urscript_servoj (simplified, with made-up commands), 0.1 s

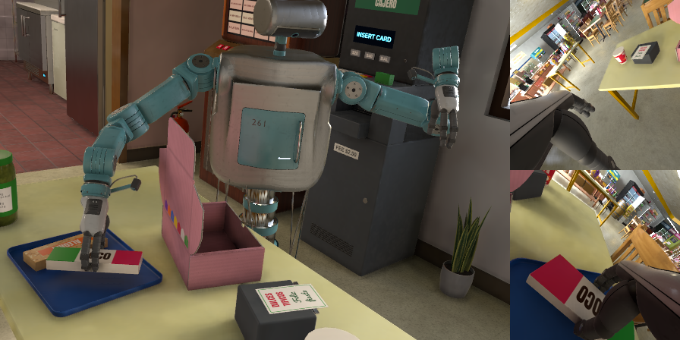R joints 61 41 -45 56 56 -52 3, 658 -404 58, 0 0 -100, 100 4 0, 58, tips 15 9 124, 21 81 125, 4 82 125. L joints 11 74 41 126 83 -103 25, 369 431 346, 0 0 -100, -100 0 0, 96, tips 15 12 123, 21 -106 124, 4 -106 125. Torso joints 295. Base. Camera 1670 -117 667, -94 5 -34, 1 99 10
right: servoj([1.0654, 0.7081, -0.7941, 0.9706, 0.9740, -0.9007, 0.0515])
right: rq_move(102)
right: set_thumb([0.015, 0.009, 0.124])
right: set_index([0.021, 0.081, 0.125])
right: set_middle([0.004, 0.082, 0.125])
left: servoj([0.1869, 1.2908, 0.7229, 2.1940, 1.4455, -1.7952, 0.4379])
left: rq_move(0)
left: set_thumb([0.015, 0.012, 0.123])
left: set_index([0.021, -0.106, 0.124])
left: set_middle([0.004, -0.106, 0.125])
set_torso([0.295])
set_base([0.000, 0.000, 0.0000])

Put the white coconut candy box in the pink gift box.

right: servoj([1.1147, 0.7509, -0.8220, 1.0384, 0.9955, -0.9650, 0.0927])
right: rq_move(141)
right: set_thumb([0.015, 0.021, 0.124])
right: set_index([0.021, 0.074, 0.124])
right: set_middle([0.004, 0.078, 0.125])
left: servoj([0.1861, 1.2892, 0.7231, 2.1945, 1.4443, -1.7954, 0.4372])
set_base([0.000, 0.000, 0.0001])
